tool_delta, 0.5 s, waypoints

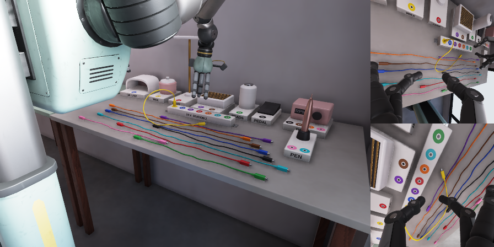R 57 264 969, -12 99 1, -4 0 -100, 27, tips 0 -24 145, 23 102 130, 0 21 147, -23 101 131. L -276 194 1056, 56 83 2, 73 -48 -48, 40, tips 0 30 145, 23 -102 129, 0 -28 146, -23 -103 129. Base. Camera 1180, 0 39 92, 100 1 0

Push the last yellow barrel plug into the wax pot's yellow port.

R530542575496514474501t500500500i500501499m500501500r500502498 L500500500500500500501t500500500i500500500m500501500r500500500 B500500500
